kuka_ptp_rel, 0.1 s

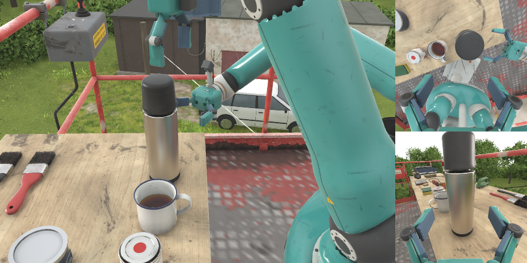R joints -4 65 74 71 80 45, 547 94 132, -19 98 0, 98 19 0, 96. L joints -19 22 69 -19 96 -143, 479 180 328, 0 0 -100, 34 -94 0, 96. Torso joints 541. Camera 1 594 562, 59 -60 -54, -71 -70 -1

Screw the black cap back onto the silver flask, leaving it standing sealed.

END
